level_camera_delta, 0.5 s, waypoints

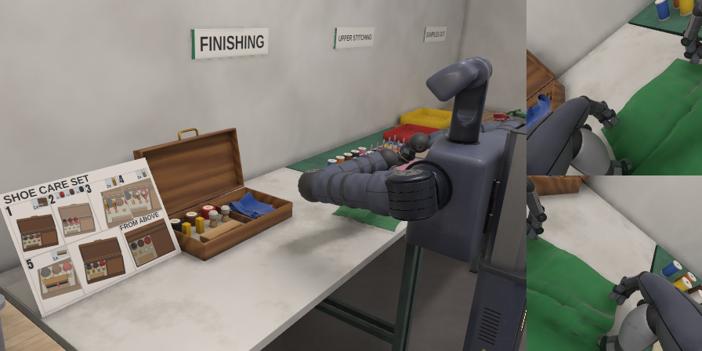R 473 623 1690, -7 100 -6, -84 -3 54, 52, tips 15 13 124, 24 80 125, 6 80 125, -10 41 66, -21 39 60. L 350 623 1535, 4 100 8, 71 3 -70, 53, tips 14 -13 124, 23 -81 125, 6 -80 126, -10 -41 66, -22 -39 59. Base. Camera 680, 1 33 94, 100 -3 0

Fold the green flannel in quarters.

R472499496500494500501t500500500i500500500m500501500r500500500l500500500 L480500490500494500499t500499501i500500500m500500500r500500500l500500499 B500500464
